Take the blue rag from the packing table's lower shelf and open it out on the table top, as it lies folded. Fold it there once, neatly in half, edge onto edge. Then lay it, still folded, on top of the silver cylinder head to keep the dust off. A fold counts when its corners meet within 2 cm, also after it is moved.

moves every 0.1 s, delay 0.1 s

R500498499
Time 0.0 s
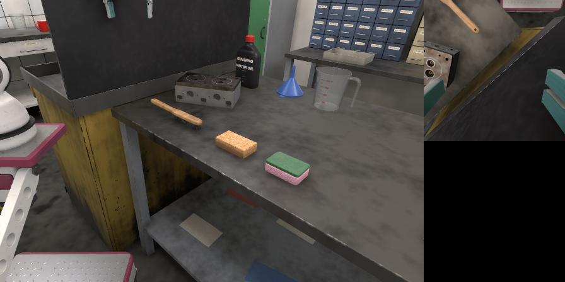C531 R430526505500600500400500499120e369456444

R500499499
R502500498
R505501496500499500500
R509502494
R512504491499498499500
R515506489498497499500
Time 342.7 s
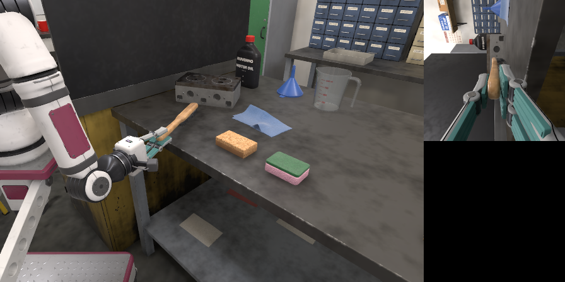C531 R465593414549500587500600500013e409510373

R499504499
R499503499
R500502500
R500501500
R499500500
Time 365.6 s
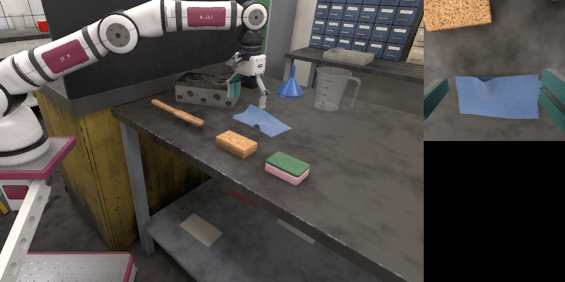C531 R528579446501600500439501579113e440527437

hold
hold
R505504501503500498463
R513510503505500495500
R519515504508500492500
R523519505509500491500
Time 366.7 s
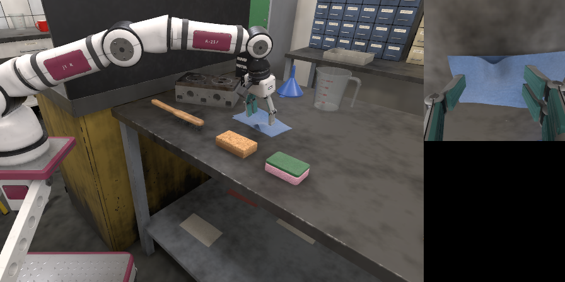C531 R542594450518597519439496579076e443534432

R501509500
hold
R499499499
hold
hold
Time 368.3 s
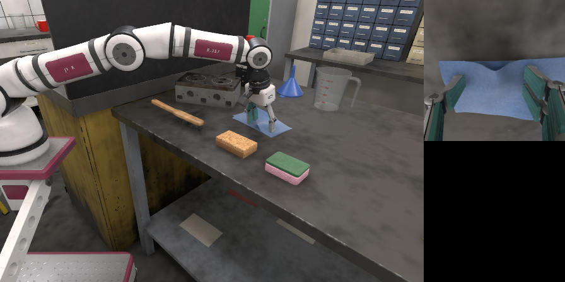C531 R543600450518597518440496580076e444537433

R487503495495500505500
R485504494493499507500
R483504494493499507500
R482504493494500507500
R482504493494500506497
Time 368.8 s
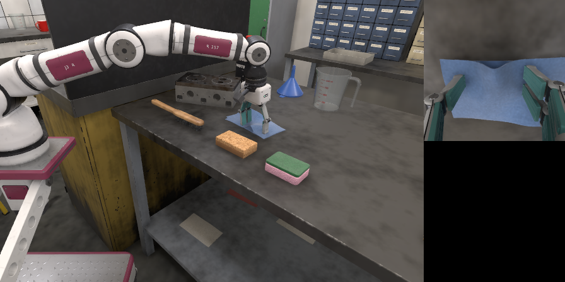C531 R536600448509599508439499579076e444536435

R483503493496500504496
R483503493498500502490
R486503493500500501505
R489504495500500501508
R493503497
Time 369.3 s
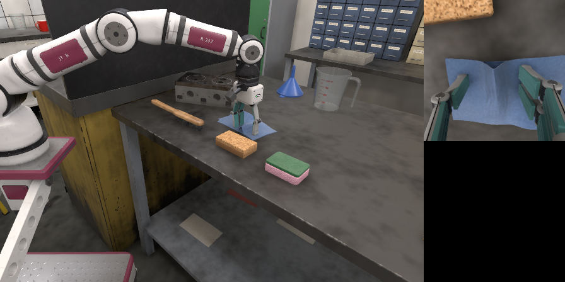C531 R529600445504600504439500579073e440527436

R496501498
hold
hold
hold
R498502499500500500504
R497502500
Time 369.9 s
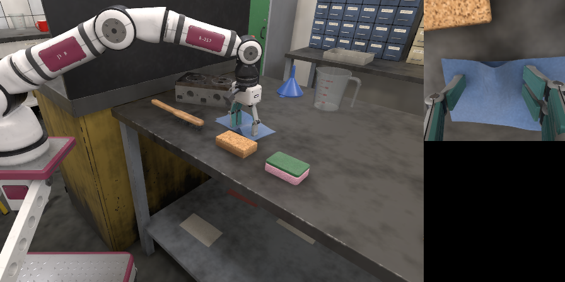C531 R528600445504600503439500579076e439525436

R497502501500500501508
R497502501
R497501501500500500505
R496502502
R497501501501501500505
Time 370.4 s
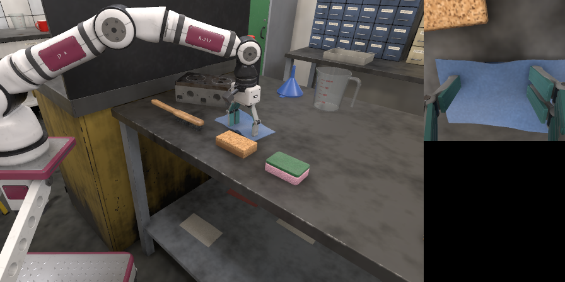C531 R527601446504600503439500579090e439524436

R497502502
R497501502500500500504
R497502502
hold
hold
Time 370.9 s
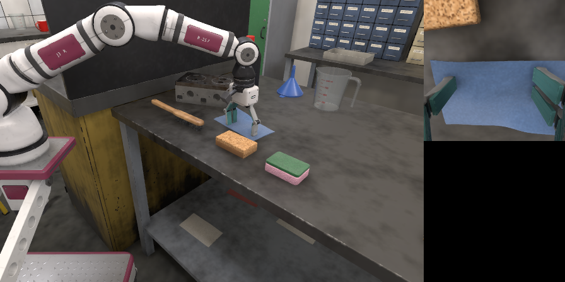C531 R526602447504600503440500580099e438523437

hold
hold
R498491500
R497480500501500500505
R493467499500500501500
R487461499499500501515
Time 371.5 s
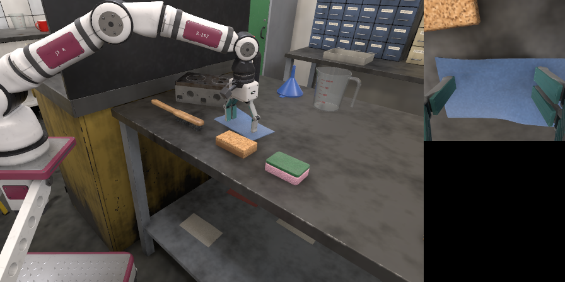C531 R525597447504600503440499580099e437521437

R480461500499499502500
R476464499499499503519
R480473499498500502500
R486481500
R492490500500500501500
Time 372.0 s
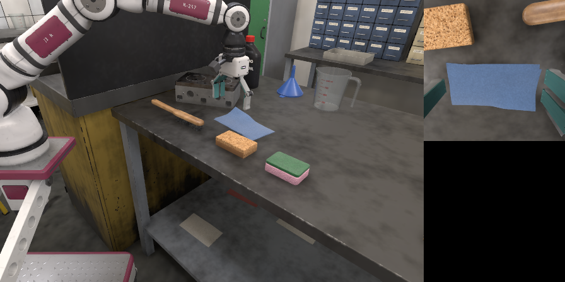C531 R516579447501600501439500579118e429508437

R497496498500500501500
hold
hold
R500499501500496500460
R500499504500491500460
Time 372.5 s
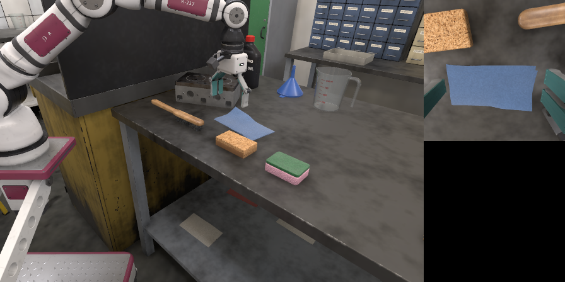C531 R515578447500600500438500579118e428507437

R500500506500486500460
R501500507500483500460
R502500507500482500481
R502500507500482500500
R501500508500482500500
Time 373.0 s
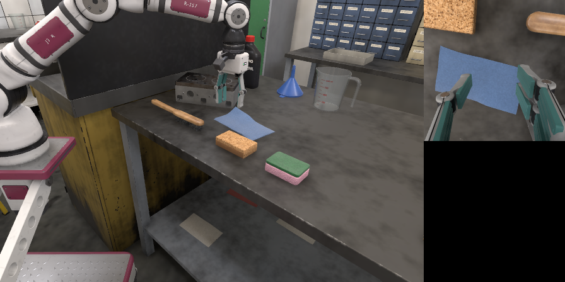C531 R516579451499600500418499558060e429509438

R501500507500482499500
R501500508501482499500
R501500507501482500500
R502500507500482500500
R502500508500482499500
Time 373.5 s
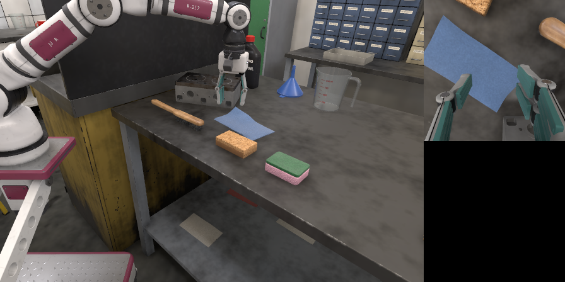C531 R517580455499600501404499527060e431511438

R502500509500482499500
R502501508500482498497
R503502508501482498500
R503502509501483497496
R504503509501483496500
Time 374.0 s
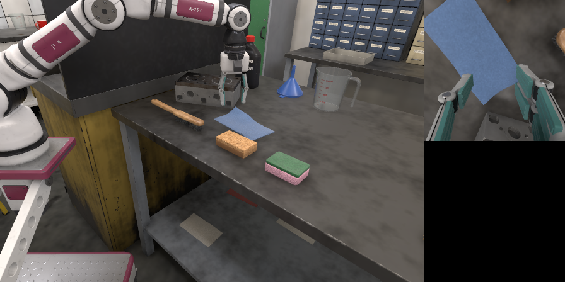C531 R519582460502600501400502492055e432513439

R504503510502483495496
R505505510502483494500
R506506511503484493495
R507506512504484492500
R507506511504484491496
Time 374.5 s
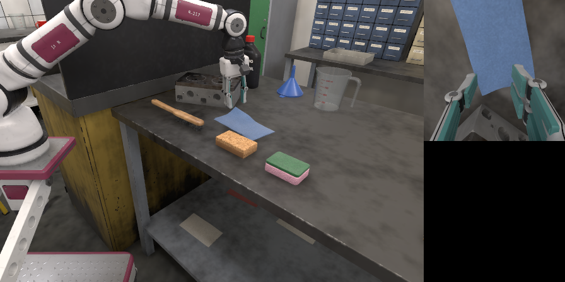C531 R522586466511599507409513462046e432512438

R507507511503485491500
R508509510503487492500
R507513509503491495500
R506516506502494497500
R506513505
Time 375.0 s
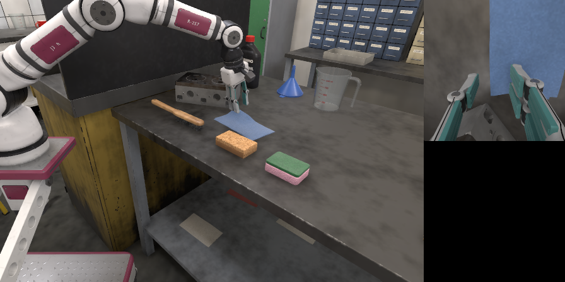C531 R526592472521596516423526443042e432512435

R506507504
R505503505
R505504504
R505503504
R505502504
